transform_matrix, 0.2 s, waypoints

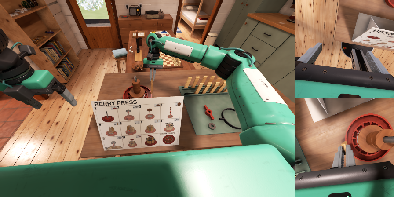R 608 -69 200, -34 7 -94, 18 98 1, 7. L 350 299 336, 0 0 -100, 1 -100 0, 110. Base. Camera 130 -4 617, 61 -5 -79, -8 -100 0
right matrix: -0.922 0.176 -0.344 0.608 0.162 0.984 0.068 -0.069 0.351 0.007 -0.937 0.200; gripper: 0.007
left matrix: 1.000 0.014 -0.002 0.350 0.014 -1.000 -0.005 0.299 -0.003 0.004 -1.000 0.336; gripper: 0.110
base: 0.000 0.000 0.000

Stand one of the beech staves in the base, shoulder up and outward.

right matrix: -0.926 0.169 -0.338 0.609 0.156 0.986 0.066 -0.042 0.344 0.008 -0.939 0.186; gripper: 0.000
left matrix: 1.000 0.001 -0.001 0.350 0.001 -1.000 0.001 0.298 -0.001 -0.001 -1.000 0.336
